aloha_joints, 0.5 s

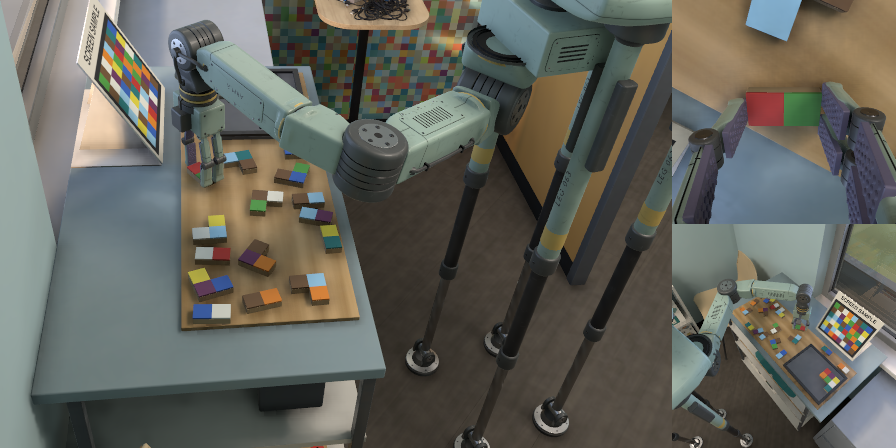R joints -34 96 83 99 83 96 93, 723 -138 37, 0 0 -100, -36 93 0, 55. Torso joints 582. Base. Camera 943 936 879, -32 -68 -66, -93 35 9
[-0.598, 1.678, 1.455, 1.726, 1.451, 1.667, 1.628, 0.46, 0.582, 0.000, 0.000, 0.000]

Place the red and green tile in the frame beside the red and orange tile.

[-0.562, 1.745, 1.411, 1.731, 1.375, 1.701, 1.359, 0.38, 0.582, 0.000, 0.000, 0.000]
